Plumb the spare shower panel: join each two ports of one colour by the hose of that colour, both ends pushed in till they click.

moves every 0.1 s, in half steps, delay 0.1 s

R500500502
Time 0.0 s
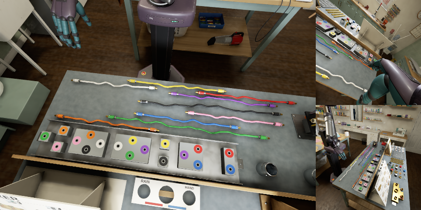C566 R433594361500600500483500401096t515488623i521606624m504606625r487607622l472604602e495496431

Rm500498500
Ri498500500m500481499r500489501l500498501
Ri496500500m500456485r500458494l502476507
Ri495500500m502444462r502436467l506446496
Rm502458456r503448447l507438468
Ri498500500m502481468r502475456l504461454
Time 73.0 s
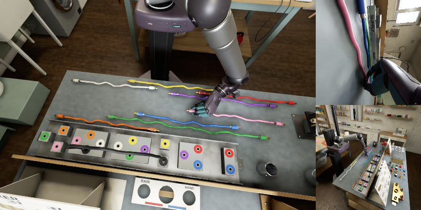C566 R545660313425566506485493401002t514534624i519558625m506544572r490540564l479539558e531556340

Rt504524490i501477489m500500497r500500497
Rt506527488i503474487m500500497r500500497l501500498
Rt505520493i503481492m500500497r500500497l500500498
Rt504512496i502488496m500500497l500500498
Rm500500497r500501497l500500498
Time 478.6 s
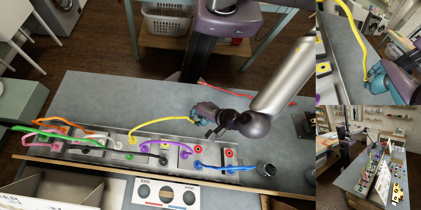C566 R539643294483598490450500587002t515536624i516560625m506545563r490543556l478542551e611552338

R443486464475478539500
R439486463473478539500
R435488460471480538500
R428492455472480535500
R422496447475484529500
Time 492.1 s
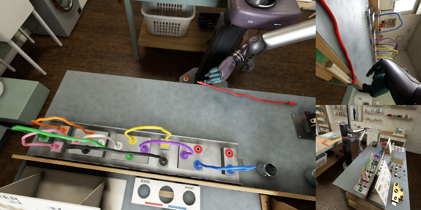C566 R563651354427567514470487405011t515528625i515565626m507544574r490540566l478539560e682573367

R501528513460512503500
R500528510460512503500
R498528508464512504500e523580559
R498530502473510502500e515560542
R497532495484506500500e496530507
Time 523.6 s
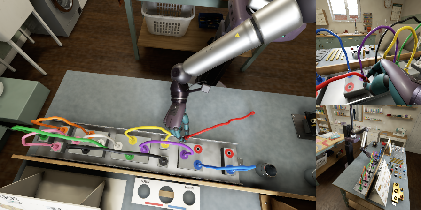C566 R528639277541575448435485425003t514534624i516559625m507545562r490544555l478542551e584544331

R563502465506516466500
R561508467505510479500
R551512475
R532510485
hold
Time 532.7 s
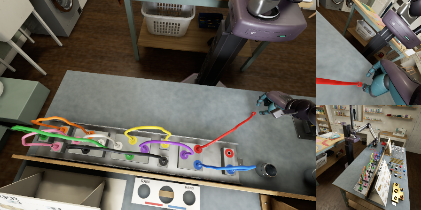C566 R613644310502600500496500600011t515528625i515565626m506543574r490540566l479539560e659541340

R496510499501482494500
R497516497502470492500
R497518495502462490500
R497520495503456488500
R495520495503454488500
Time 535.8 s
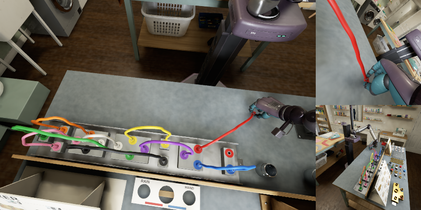C566 R613655309513599507450500586001t514535624i516559625m507544564r490541557l479540552e660547338

hold
R498496500500500502500t506529487i505471486r500502499l500501499
R495476497497500505500t506528488i505472487
R489452487493498511500t505527488i504473487
R472442469487494522500t504527489i505474488
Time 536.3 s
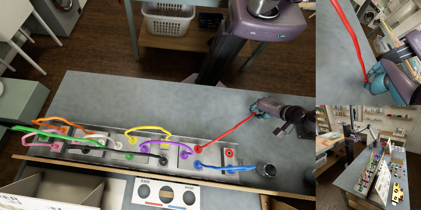C566 R612653308511599506450500586002t516535624i516559625m507545563r490543556l478541551e661546338

R458446451480490532500
R448458439474488541500t503526489
R447470435472488543500
R449478437469488544500
R448482441469488544500
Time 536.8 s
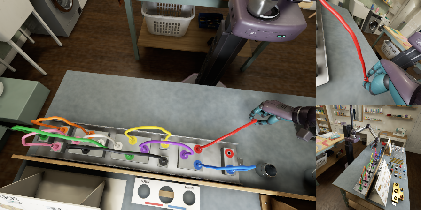C566 R602644296486599490443500582002t517535624i516559625m507545563r490543556l478541551e667546343

R450482441467486544500
R448482441467486544500
R445484436466486541500t502525490i505475489
R440486433466488539500
R431490427470490534500
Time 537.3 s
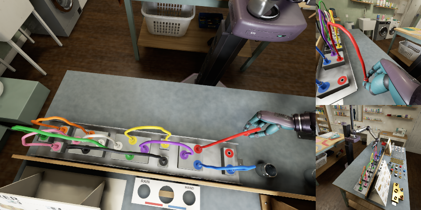C566 R590640281458584465435500576002t517535624i516559625m507545563r490543556l478541551e675559346

R425496425475490529500
R433504435483494519500
R447512453
R469510474
hold
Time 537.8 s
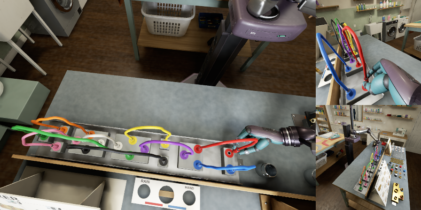C566 R576640266448570452432500573002t516535624i516559625m507545563r490543556l478541551e671573340

R496500499498498500500
hold
hold
hold
R498502502505500495500
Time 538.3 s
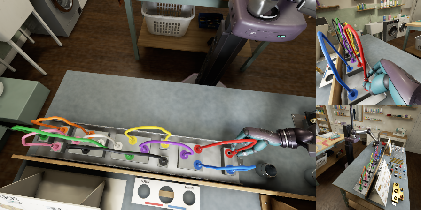C566 R575640265448570451431500573002t516535624i516559625m507545563r490543556l478541551e669574339

R495504503509500490500
R493508503511500486500
R493508503511500486500
R495510503t501525490
R498508502505500495500
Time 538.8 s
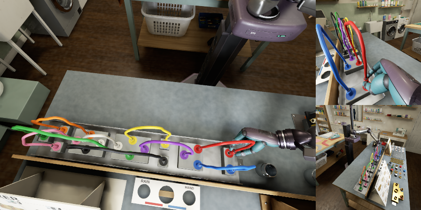C566 R575642266453577456432500573002t516535624i516559625m507545563r490543556l478541551e666571337

R500510502
R498510502
R497510503
R497508503
hold
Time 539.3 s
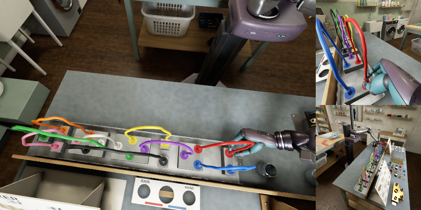C566 R575644266454578457432500573002t516535624i516559625m507545563r490543556l478541551e665571336

hold
hold
R500506500
R503508497
R503512497
R500514498
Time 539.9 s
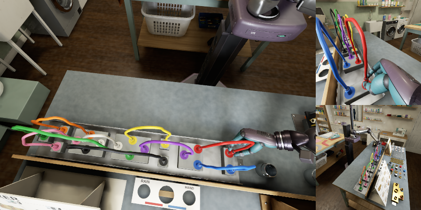C566 R575645265454578457432500573002t516535624i516559625m507545563r490543556l478541551e665571336

R500514500
hold
hold
hold
R500514500t501529487i506470485
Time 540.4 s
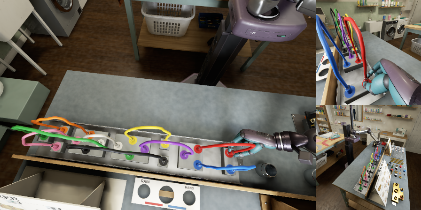C566 R575646265454578457432500573002t516535624i516559625m507545563r490543556l478541551e664572335

R500518500t502536482i507464480
R502524500t503537481i508464479
R502528500i507464479
R502532500t504537480
R500534500
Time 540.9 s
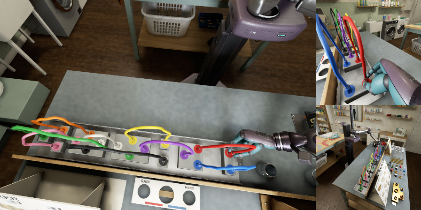C566 R575646265453577457432499573001t517535624i517558625m507545563r490543556l478541551e664573335

R500534500
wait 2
R500522498
R500512500
R498500502t501529487i504471486
R498494502t500510497i501490497
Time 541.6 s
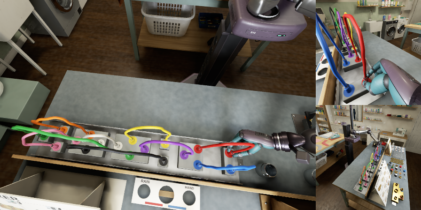C566 R575648265453577457432499573001t518536624i517559625m507545563r490543556l478541551e664574335

R497492503t500499500i500501500
R497492503t501497500i500503500
R501492506t501496500i500504500
R518486521t500491500i499509500m500499505r500500503l500500503
R534478541500498498500t498492500i498507500m500499506r500499504l500499503
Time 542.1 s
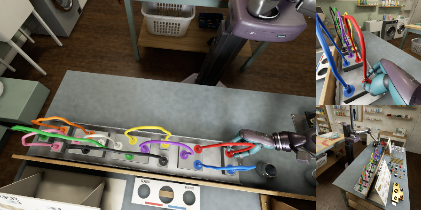C566 R575647265454578457432500573007t518532624i517562626m507545563r490543556l478541551e664572336

R546464568506484493500t498495500i499504500m500500506r500498507l501498506
R545452588515468487500t498499500m500500506l500499503
R535446596522452483500i500499500m500500505r500500504l501498503
R524446594529444480500m500499504r500500502l501499503
R513450587531440482500m499500502r500500502
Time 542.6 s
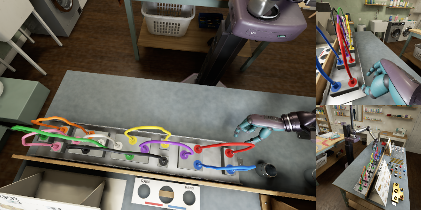C566 R584639279466583456421500561016t515525624i516569626m507544572r490541563l478540556e675557346

R508452582534438485500t500494500i500506500
R507452577536438488500t500483500i500517500m500500501r500499501
R507452576537438490500m500500501r500499501l500501501
R508450574536438494500
R507448576538440496500
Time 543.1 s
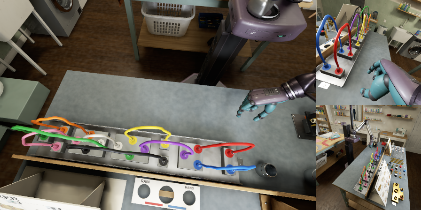C566 R588629297494595470402499519035t515512625i515582626m506543574r490540566l479539559e668526358

R510444574537442500500
R509442570532446503500
R508444555526456504500
R504450538519468504500
R501466521512482503500
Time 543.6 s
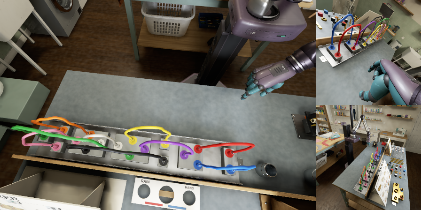C566 R590617313501600495403500477041t515508624i515585626m506543574r490540566l479539560e658505374

hold
hold
hold
hold
hold
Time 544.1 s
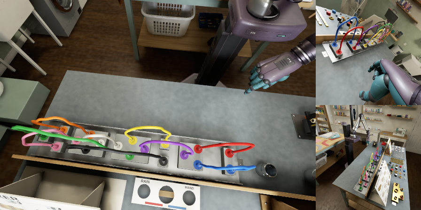C566 R590613315500600500405500469041t515508624i515585626m506543574r490540566l479539560e655502379

hold
hold
hold
hold
hold
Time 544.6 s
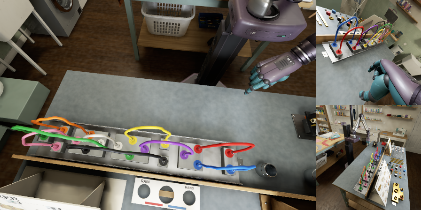C566 R590613315500600500405500469041t515508624i515585626m506543574r490540566l479539560e655502379

done
